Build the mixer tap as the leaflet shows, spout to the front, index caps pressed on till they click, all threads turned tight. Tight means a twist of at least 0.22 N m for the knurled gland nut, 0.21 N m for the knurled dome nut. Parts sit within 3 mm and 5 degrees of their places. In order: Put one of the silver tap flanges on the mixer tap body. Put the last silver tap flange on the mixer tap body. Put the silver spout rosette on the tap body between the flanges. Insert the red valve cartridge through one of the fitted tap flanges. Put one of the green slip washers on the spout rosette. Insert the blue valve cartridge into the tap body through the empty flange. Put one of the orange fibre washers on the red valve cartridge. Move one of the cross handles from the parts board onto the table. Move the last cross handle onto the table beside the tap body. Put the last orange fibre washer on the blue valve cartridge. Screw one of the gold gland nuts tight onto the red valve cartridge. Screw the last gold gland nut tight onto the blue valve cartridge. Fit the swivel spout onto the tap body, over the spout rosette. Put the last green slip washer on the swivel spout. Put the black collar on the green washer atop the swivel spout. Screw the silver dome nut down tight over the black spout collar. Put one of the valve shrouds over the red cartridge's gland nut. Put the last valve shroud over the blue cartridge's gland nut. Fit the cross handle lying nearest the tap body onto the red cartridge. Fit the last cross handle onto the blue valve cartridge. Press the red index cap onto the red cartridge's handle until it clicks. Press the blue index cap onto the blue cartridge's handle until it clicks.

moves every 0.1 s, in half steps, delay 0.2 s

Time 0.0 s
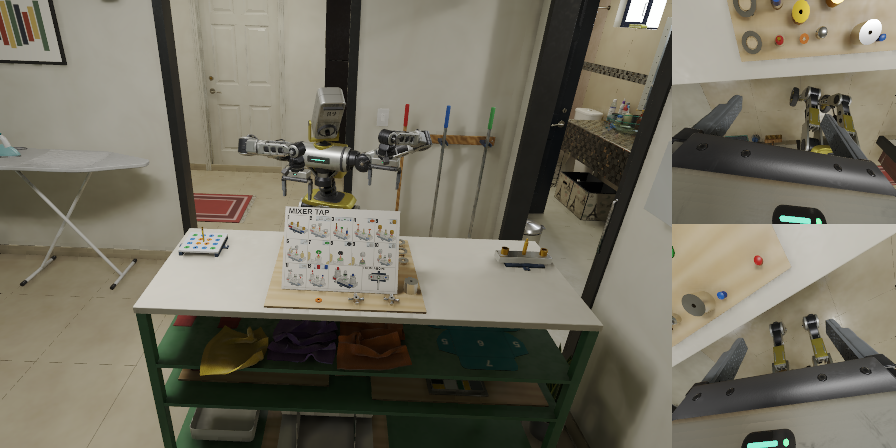C526 R463691700500600500405500532110e403645740 L557672694500600500405500532110e604634746

hold
R500494500 L500494500
R500482500e500482500 L500482500e500482500
R500466500e500464500 L500466500e500466500
R500454500e500456500 L500454500e498456501
R500452500e500458500 L500452500e498456501
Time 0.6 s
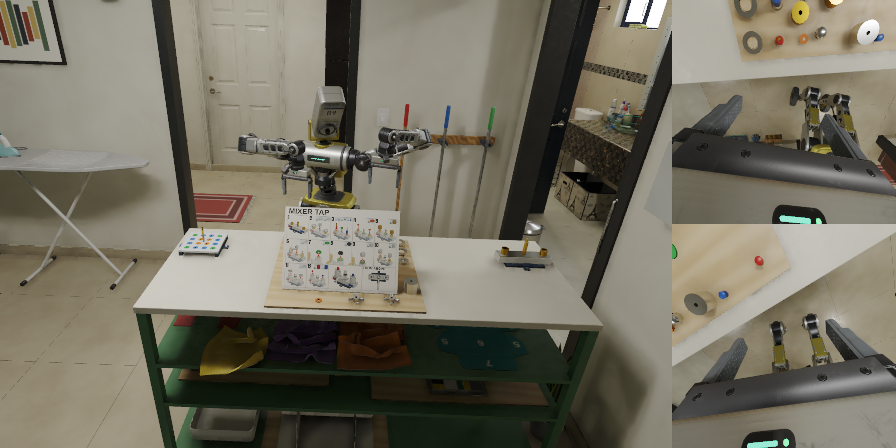C526 R463685700500600500405500532110e403641740 L557667694500600500405500531110e604630746

R500454500e500458500 L500456500e498456501
R500460500e500458500 L500460500e500460500
R500462500e500460500 L500460500e500460500
R500460500e500460500 L500460500e500460500
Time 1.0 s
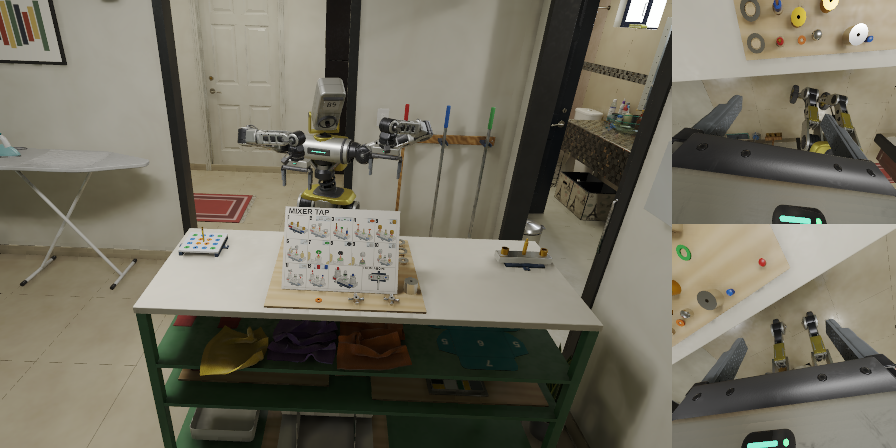C526 R463675700500600500405500532110e404631740 L557657694500600500405500532110e604620746

R500468500e499464498 L500468500e502464499
R500482500e499476498 L500484500e504478499
hold
hold
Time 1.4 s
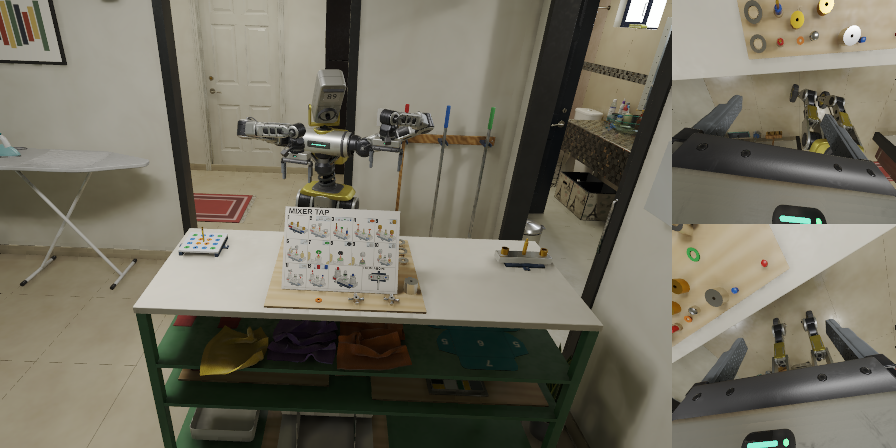C526 R463670700500600500405500532110e403624740 L557652694500600500405500532110e604613746

hold
hold
L512498499500486500500
L528498497502468499500
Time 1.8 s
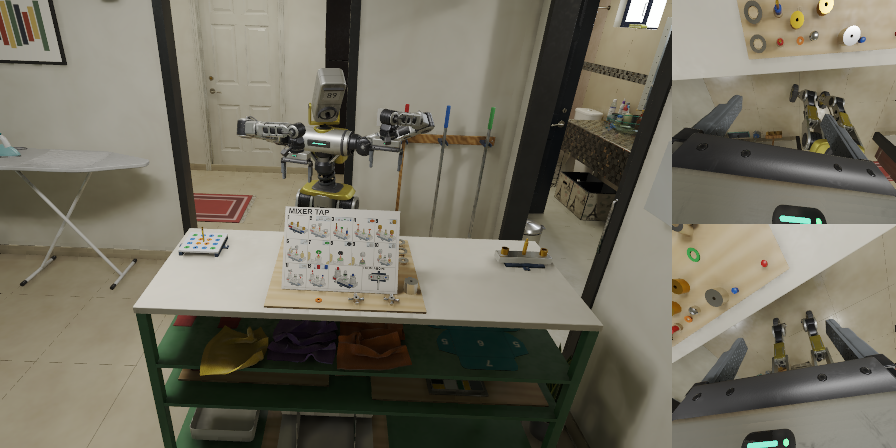C526 R463670700500600500405500532110e403624740 L557652694500600500405500532110e604613746

L544496495504448499500e501486524
L557496493504432499500e498480531
L564496493504422499500e501490529
L568496492506418501500e502496523
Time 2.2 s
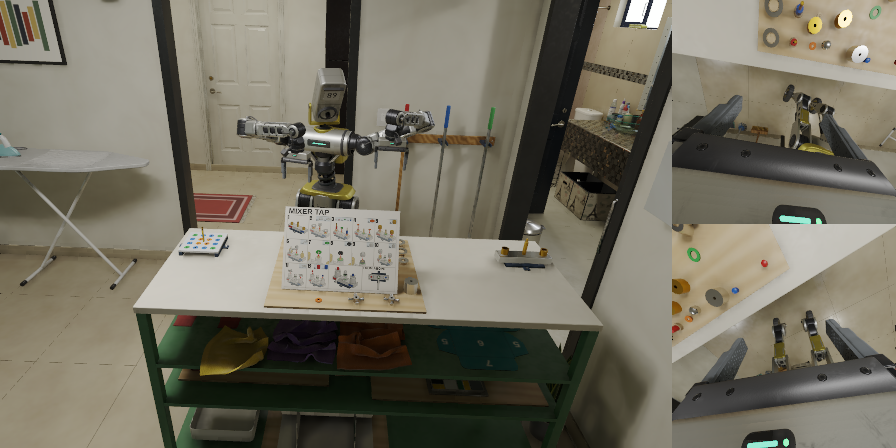C526 R463670700500600500405500532110e403624740 L568651692500600503401500488110e605612750

L570496491504416502500e501494522
L568496492504416502500
L566496492504418502500
L567496490502418503500
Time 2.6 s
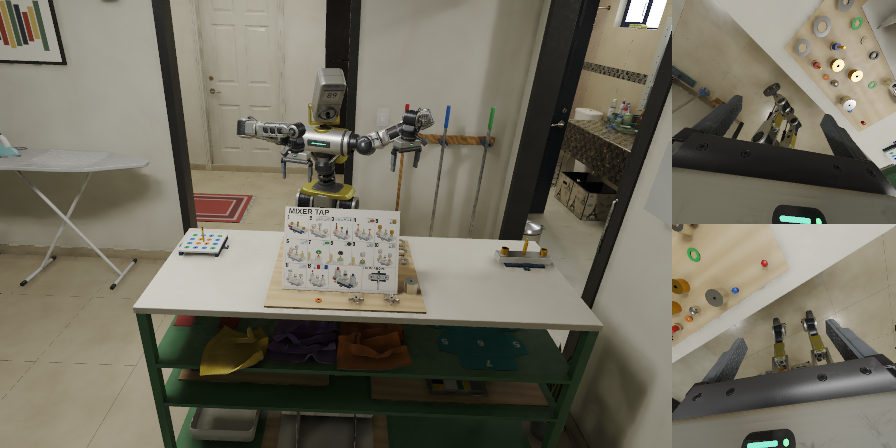C526 R463670700500600500405500532110e403624740 L581650691496600505422500437110e605611755

L569496489502416503500
L569496489502416503500
L568496488501416504500e494486505
L568496488501418504500e494486505
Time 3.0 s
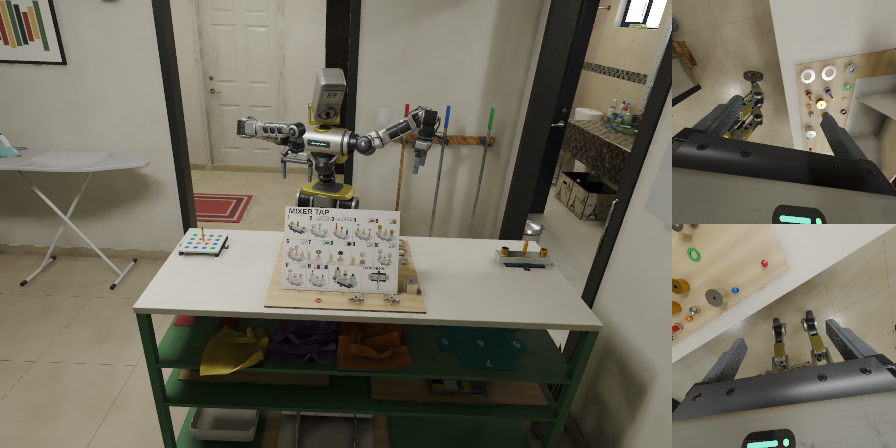C526 R463670700500600500405500532110e403624740 L596650688490599502475500403110e605609758

L568496488499418506500e494490502
L568496488498416504500
L571496488498416504500
L571496488498416504500
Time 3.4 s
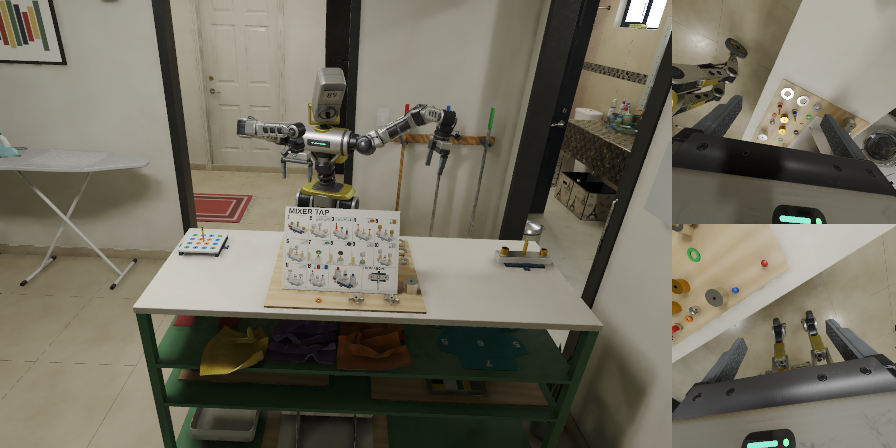C526 R463670700500600500405500532110e403624740 L613649685487599493545500411110e603607758

L571496485497416502500
L571496485496418501500
L568496488496424501500
L560498491496432501500
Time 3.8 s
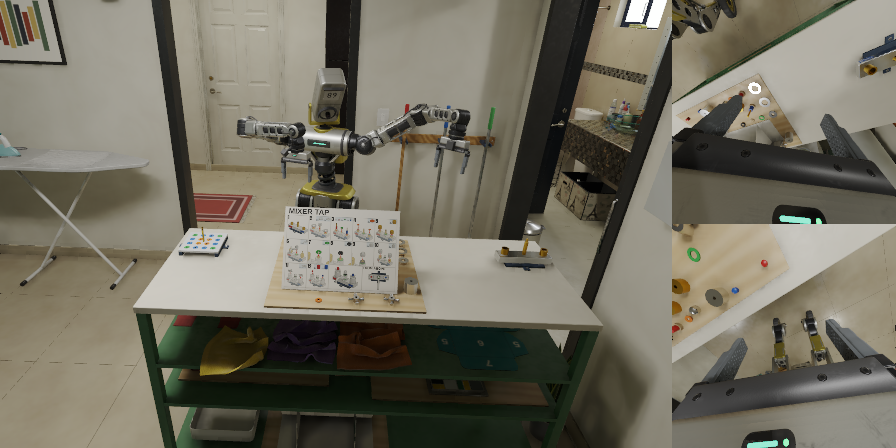C526 R463670700500600500405500532110e403624740 L629648682492598484589500454110e603606756

L545498494496448501500
L531498495497464500500
L515498497500482500500
L503500498
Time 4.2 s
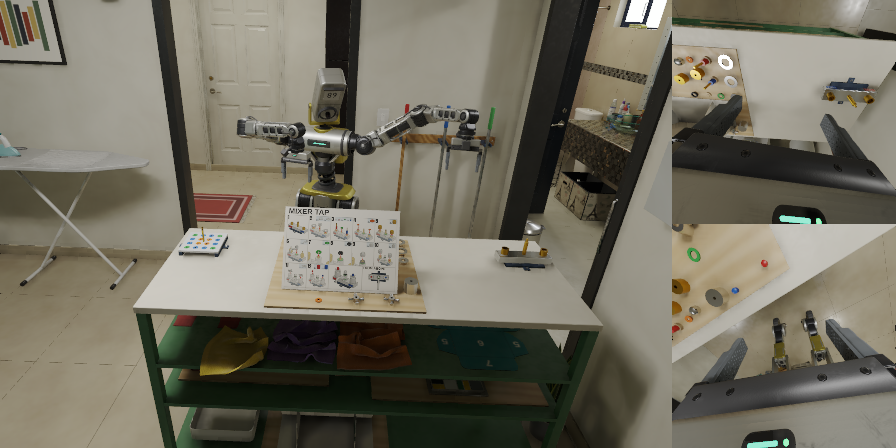C526 R463670700500600500405500532110e403624740 L638647681498598480599500488110e602607753

hold
hold
B500500499
B502500493
B506500482
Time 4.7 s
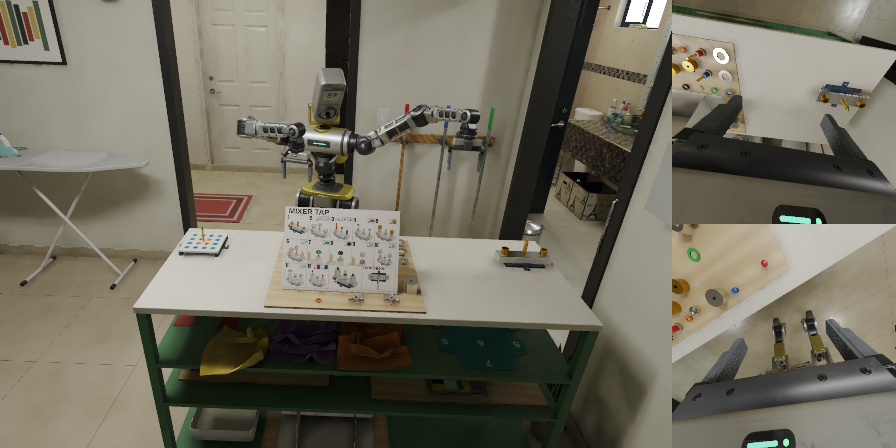C526 R463670700500600500405500532110e403624740 L638647681498598480599500488110e602607753

L499500498 B511500468
L496500495 B515499456
R497502500 B518499446
B521499437
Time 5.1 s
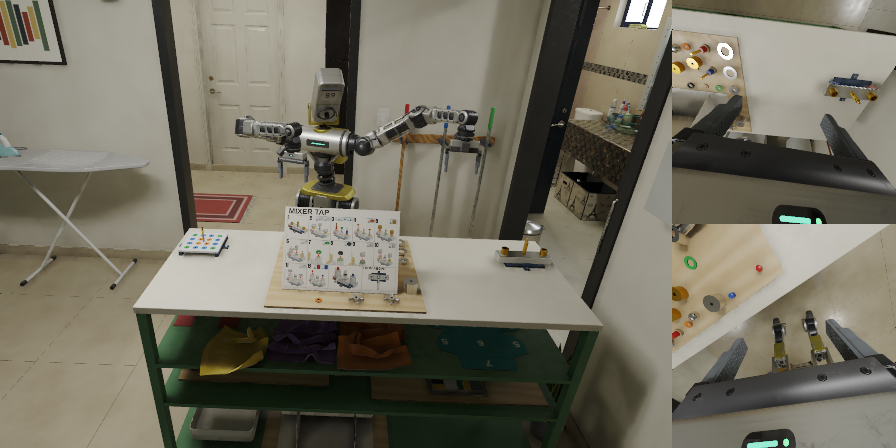C526 R456670699500600500408500538110e397624744 L629647668496598480598500481110e596607739

L499500498 B523499431
L498500497 B524498427
R497500500 B525498425
B524498426
